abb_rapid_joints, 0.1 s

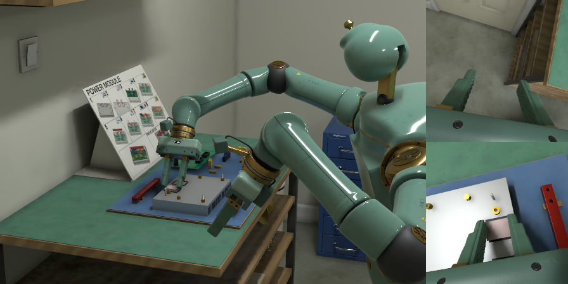R joints -54 137 58 80 -60 61 -74, 652 -205 59, 15 54 -83, 96 -27 0, 31. L joints 79 76 -31 126 -132 111 -4, 515 346 184, 53 -11 -84, -21 -98 0, 60. Torso joints 162. Camera 491 1568 702, 3 -96 -29, -100 -3 1
T_ROB_R: MoveAbsJ [-53.6,136.9,58.0,80.0,-59.5,60.7,-73.7], vmax, fine, tool0;
T_ROB_R: g_MoveTo 30.7;
T_ROB_L: MoveAbsJ [78.7,76.3,-31.4,125.7,-132.1,110.6,-4.0], vmax, fine, tool0;
T_ROB_L: g_MoveTo 59.7;
Set_torso [161.6];

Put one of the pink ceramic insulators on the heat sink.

T_ROB_R: MoveAbsJ [-54.0,136.9,57.8,80.2,-59.5,60.1,-73.5], vmax, fine, tool0;
T_ROB_R: g_MoveTo 20.9;
